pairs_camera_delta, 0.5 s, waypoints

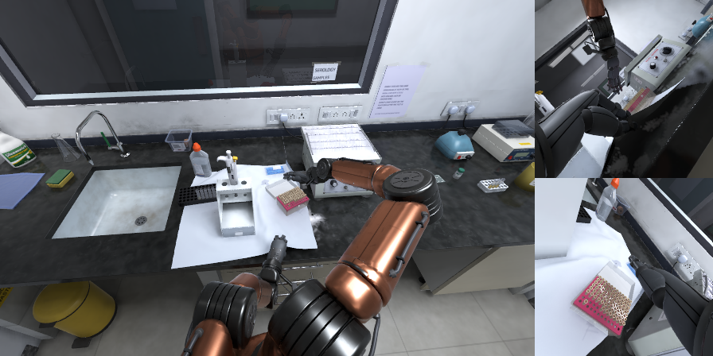R 116 50 938, -15 76 63, -47 -62 63, 25, tips 47 87 62, 23 120 81, 4 129 86, -15 122 82. L 62 238 867, 21 -3 98, -18 98 7, 0, tips 14 -31 106, 18 -40 105, 7 -41 106, -11 -38 102. Camera 814, 0 -71 -70

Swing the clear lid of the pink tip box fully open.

R: position x=+0 y=+0 z=+0 thumb thumb_x=+0 thumb_y=+0 thumb_z=+0 index index_x=+0 index_y=+0 index_z=+0 middle middle_x=+0 middle_y=+0 middle_z=-1 ring ring_x=+0 ring_y=+0 ring_z=+0 | L: position x=+1 y=+0 z=+0 rotation rx=-0.1 ry=+0.0 rz=+0.0 thumb thumb_x=+2 thumb_y=-31 thumb_z=-14 index index_x=-3 index_y=+16 index_z=-8 middle middle_x=-2 middle_y=+9 middle_z=-5 ring ring_x=+0 ring_y=-1 ring_z=+0
